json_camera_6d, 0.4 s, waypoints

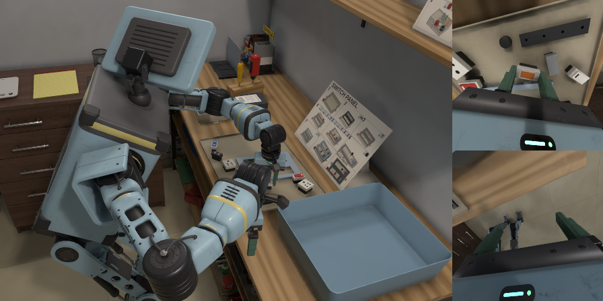R 58 234 1100, -4 81 59, 13 59 -80, 110. L 155 117 1503, -4 81 58, -100 -8 5, 44. Base. Camera 1027, 4 -81 -59
{"right": {"position": [0.058, 0.234, 1.100], "rotation": [0.990, -0.045, 0.132, 0.133, 0.590, -0.796], "gripper": 0.110}, "left": {"position": [0.155, 0.117, 1.503], "rotation": [-0.092, 0.580, -0.810, -0.995, -0.084, 0.053], "gripper": 0.044}, "base": [0.000, 0.000, 0.000]}

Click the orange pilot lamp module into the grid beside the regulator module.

{"right": {"position": [0.058, 0.234, 1.100], "rotation": [0.990, -0.045, 0.132, 0.133, 0.590, -0.796], "gripper": 0.110}, "left": {"position": [0.147, 0.051, 1.499], "rotation": [-0.071, 0.583, -0.810, -0.997, -0.070, 0.037], "gripper": 0.034}, "base": [0.000, 0.000, 0.000]}
